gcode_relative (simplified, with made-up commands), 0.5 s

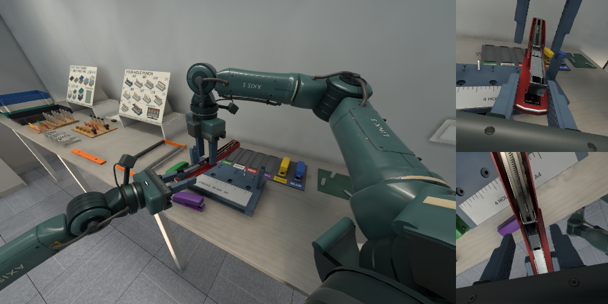R 459 -171 1080, -2 5 -100, -97 -25 1, 46. L 440 -102 1044, 25 -95 -20, -97 -25 0, 34. Base. Camera 107 -44 1340, 72 -41 -55, -49 -87 0

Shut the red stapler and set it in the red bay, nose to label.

T1 G91 G1 X20.3 Y-77.4 Z-16.7 A-1.7 B-0.5 C0.0 S46.1
T2 G91 G1 X0.0 Y0.0 Z0.0 A0.0 B0.0 C0.0 S19.6
